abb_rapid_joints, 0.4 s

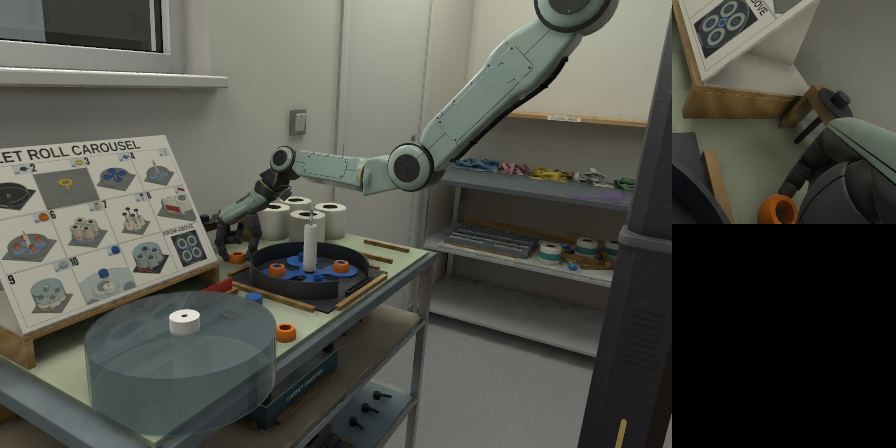R joints -1 34 56 27 -64 -49, 756 112 905, 0 0 -100, 73 69 0, 18, tips 20 30 148, 20 83 149, 8 52 86, -14 49 77. Torso joints 773. Base. Camera -119 988 1342, 53 -80 -27, -82 -56 5
MoveAbsJ [-1.2,34.0,56.0,26.8,-63.5,-48.5], vmax, fine, tool0;
g_MoveTo 18.2;
Set_thumb [19.6,30.3,148.0];
Set_index [19.9,82.9,149.4];
Set_middle [8.2,52.3,85.7];
Set_ring [-13.6,48.7,76.5];
Set_torso [772.8];
Set_base [0.0,0.0,0.0];

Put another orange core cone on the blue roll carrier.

MoveAbsJ [-0.9,29.5,73.7,22.6,-73.5,-38.4], vmax, fine, tool0;
g_MoveTo 3.2;
Set_thumb [20.6,46.2,144.4];
Set_index [21.9,66.8,145.4];
Set_middle [8.2,52.3,79.1];
Set_ring [-13.6,49.7,71.4];
Set_base [0.2,0.0,0.0];
